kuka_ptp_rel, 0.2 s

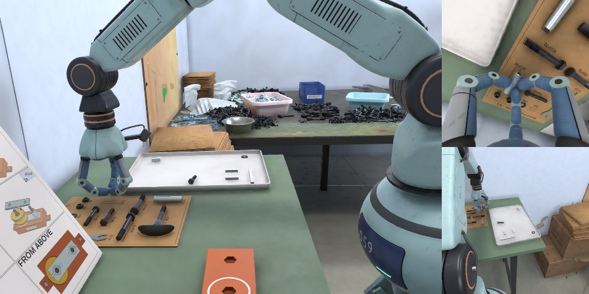R joints 19 41 77 4 53 -101, 542 -191 25, -1 0 -100, 18 98 0, 11, tips 0 -17 132, 11 7 131, -9 7 131. Torso joints 206. Base. Camera 416 561 351, -14 -94 -30, -99 16 -3

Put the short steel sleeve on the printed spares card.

PTP_REL {A1 0.07, A2 0.88, A3 -0.02, A4 0.58, A5 -0.91, A6 -0.45}
GRIP(0.0)
